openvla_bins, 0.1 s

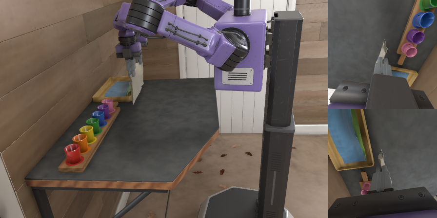R -117 -224 1340, 9 90 42, 99 -4 -11, 2. L -132 -148 1179, 8 90 42, -99 4 11, 2. Base. Camera 540, -8 -90 -42

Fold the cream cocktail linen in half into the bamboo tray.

128 128 128 128 128 128 8 128 128 128 128 128 128 8 128 128 124
